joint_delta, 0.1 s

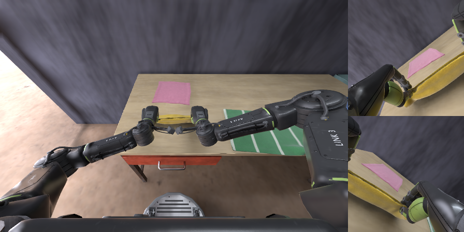R joints 89 33 -122 120 3 -81 116, 516 -105 882, 50 0 -87, 87 0 50, 2, tips 16 31 124, 21 47 125, 4 47 125, -12 46 122, -28 49 109. L joints 43 35 -69 119 -11 -79 74, 517 97 882, 50 0 -86, -86 1 -50, 0, tips 16 -32 123, 22 -47 125, 8 -47 126, -12 -47 122, -28 -49 110. Torso joints 397. Base. Head 0 49. Camera 101 0 1363, 66 0 -75, 0 -100 0

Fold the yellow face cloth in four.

R477499490523473465511498t503531487i498482491m501491494r500500500l500501500 L471509489523468491512500t502469486i497518490m497510494r500500500l500500500 B500500500
